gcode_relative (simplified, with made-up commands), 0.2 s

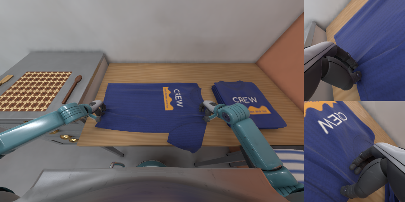R 428 -305 816, 0 0 -100, 100 -1 0, 40, tips 15 14 125, 21 69 125, 4 68 125. L 430 298 814, 1 0 -100, -100 1 -1, 0, tips 18 -45 119, 21 -58 124, 5 -55 122. Base. Head 0 55. Camera 136 0 1361, 58 0 -82, 0 -100 0

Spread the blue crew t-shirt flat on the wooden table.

T1 G91 G1 X3.4 Y0.0 Z0.1 A0.0 B0.0 C0.0 S28.7
T1 M100 (thumb) -0.1 2.5 0.1
T1 M100 (index) 0.0 -2.8 0.1
T1 M100 (middle) 0.0 -3.0 0.0
T2 G91 G1 X2.9 Y-0.2 Z0.5
T2 M100 (thumb) 0.6 -1.4 -0.4
